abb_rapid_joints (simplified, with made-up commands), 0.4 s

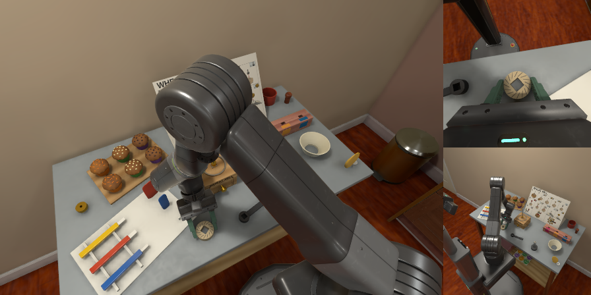R joints -36 62 85 21 62 22, 374 245 22, -54 0 -84, 0 100 0, 57. Torso joints 526. Base. Camera 116 281 764, 58 -22 -79, -38 -93 -1
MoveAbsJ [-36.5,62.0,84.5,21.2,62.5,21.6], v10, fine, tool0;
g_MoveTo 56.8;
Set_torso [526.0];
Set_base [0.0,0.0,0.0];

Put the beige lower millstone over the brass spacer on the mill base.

MoveAbsJ [-36.5,60.7,84.8,21.0,63.5,22.2], v20, fine, tool0;
g_MoveTo 46.8;
